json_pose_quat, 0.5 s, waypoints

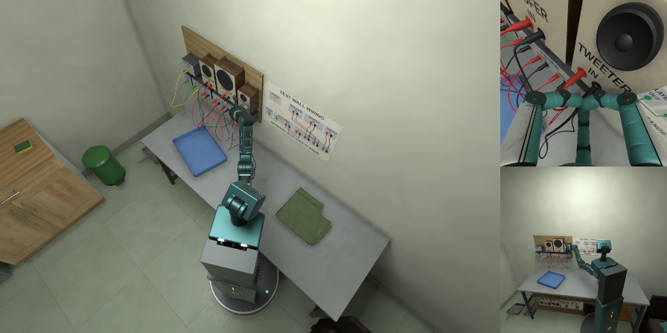R 763 176 409, 75 2 -66, -12 -98 -16, 0, tips 0 -10 137, 5 3 134, -9 5 138. Base. Camera -314 -129 1620, 50 12 -86, 22 -97 0
{"arm": {"position": [0.763, 0.176, 0.409], "rotation": [0.049, -0.908, 0.090, -0.406], "gripper": 0.000, "thumb": [0.000, -0.010, 0.137], "index": [0.005, 0.003, 0.134], "middle": [-0.009, 0.005, 0.138]}, "base": [0.000, 0.000, 0.000]}

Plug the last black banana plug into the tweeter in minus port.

{"arm": {"position": [0.774, 0.168, 0.409], "rotation": [0.046, -0.907, 0.093, -0.407], "gripper": 0.012, "thumb": [0.000, 0.009, 0.121], "index": [-0.014, -0.008, 0.115], "middle": [0.016, -0.010, 0.112]}}
